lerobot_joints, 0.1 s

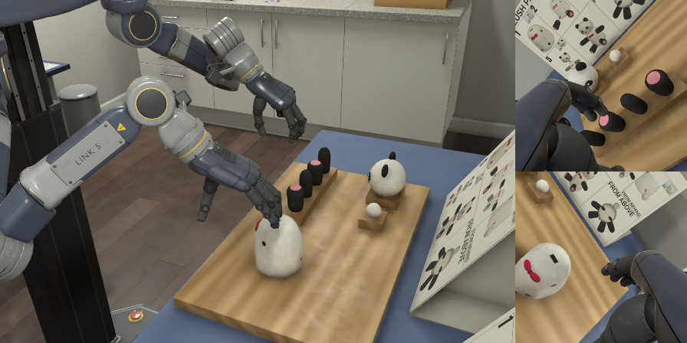R joints 40 59 -63 104 48 -86 20, 512 -119 193, -1 -1 -100, 90 44 -1, 96, tips 15 -12 123, 21 106 124, 4 106 125, -13 107 122, -28 104 102. L joints 61 56 -76 126 33 -98 39, 433 220 180, 2 14 -99, -100 4 -1, 62, tips 15 -8 124, 24 -83 125, 6 -86 125, -9 -40 66, -21 -39 60. Torso joints 585. Base. Camera 861 -716 654, -40 78 -48, 90 44 -4
{"right_j1.pos": 39.7, "right_j2.pos": 58.9, "right_j3.pos": -63.0, "right_j4.pos": 104.3, "right_j5.pos": 48.2, "right_j6.pos": -86.2, "right_j7.pos": 20.0, "right_grip.pos": 100, "right_thumb_x.pos": 14.9, "right_thumb_y.pos": -12.0, "right_thumb_z.pos": 123.1, "right_index_x.pos": 21.1, "right_index_y.pos": 105.6, "right_index_z.pos": 124.2, "right_middle_x.pos": 4.0, "right_middle_y.pos": 106.3, "right_middle_z.pos": 125.3, "right_ring_x.pos": -12.5, "right_ring_y.pos": 106.7, "right_ring_z.pos": 121.6, "right_little_x.pos": -28.1, "right_little_y.pos": 104.4, "right_little_z.pos": 102.2, "left_j1.pos": 60.5, "left_j2.pos": 55.5, "left_j3.pos": -76.4, "left_j4.pos": 126.5, "left_j5.pos": 32.5, "left_j6.pos": -98.5, "left_j7.pos": 39.1, "left_grip.pos": 64, "left_thumb_x.pos": 15.2, "left_thumb_y.pos": -7.8, "left_thumb_z.pos": 124.4, "left_index_x.pos": 23.7, "left_index_y.pos": -83.4, "left_index_z.pos": 125.4, "left_middle_x.pos": 5.9, "left_middle_y.pos": -85.8, "left_middle_z.pos": 125.3, "left_ring_x.pos": -9.5, "left_ring_y.pos": -40.3, "left_ring_z.pos": 66.0, "left_little_x.pos": -21.2, "left_little_y.pos": -39.0, "left_little_z.pos": 59.7, "t1.pos": 585.4, "forward.pos": 0.0, "left.pos": 0.0, "turn_left.pos": 0.0}

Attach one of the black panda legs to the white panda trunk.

{"right_j1.pos": 39.3, "right_j2.pos": 60.6, "right_j3.pos": -62.1, "right_j4.pos": 98.0, "right_j5.pos": 60.9, "right_j6.pos": -81.2, "right_j7.pos": 0.0, "right_grip.pos": 100, "right_thumb_x.pos": 14.9, "right_thumb_y.pos": -12.0, "right_thumb_z.pos": 123.1, "right_index_x.pos": 21.1, "right_index_y.pos": 105.6, "right_index_z.pos": 124.3, "right_middle_x.pos": 3.9, "right_middle_y.pos": 106.3, "right_middle_z.pos": 125.3, "right_ring_x.pos": -12.6, "right_ring_y.pos": 106.7, "right_ring_z.pos": 121.6, "right_little_x.pos": -28.2, "right_little_y.pos": 104.3, "right_little_z.pos": 102.2, "left_j1.pos": 56.9, "left_j2.pos": 57.7, "left_j3.pos": -79.4, "left_j4.pos": 124.2, "left_j5.pos": 28.3, "left_j6.pos": -99.0, "left_j7.pos": 38.7, "left_grip.pos": 59, "left_thumb_x.pos": 14.7, "left_thumb_y.pos": -10.2, "left_thumb_z.pos": 124.4, "left_index_x.pos": 23.7, "left_index_y.pos": -81.9, "left_index_z.pos": 125.3, "left_middle_x.pos": 6.3, "left_middle_y.pos": -83.5, "left_middle_z.pos": 125.3, "left_ring_x.pos": -9.5, "left_ring_y.pos": -40.3, "left_ring_z.pos": 65.8, "left_little_x.pos": -20.8, "left_little_y.pos": -38.6, "left_little_z.pos": 59.5, "t1.pos": 584.5, "forward.pos": 0.0, "left.pos": -0.1, "turn_left.pos": 0.0}
